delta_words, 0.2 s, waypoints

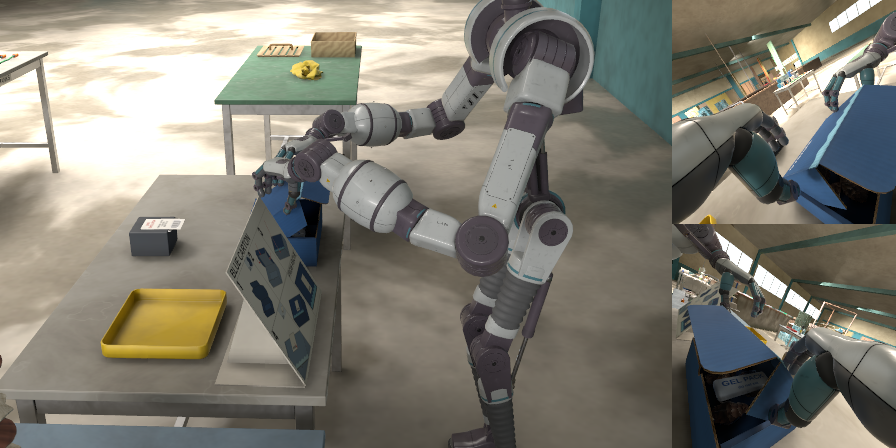R -148 799 2209, -25 86 -45, -67 -49 -56, 66, tips 22 15 154, 33 101 155, 9 101 154. L -167 742 1931, -21 92 33, 70 38 -60, 65, tips 22 -15 153, 33 -100 154, 9 -101 154. Base. Camera 942, 0 39 92, 100 1 0

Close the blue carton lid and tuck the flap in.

R down 2 away 1 tipaway 0 close 2t500500500i500497499m500500500 L right 2 up 37 away 33 tipnear 5 ccw 5 tipright 2 open 1t500500500i500500500m500500500 B500500500
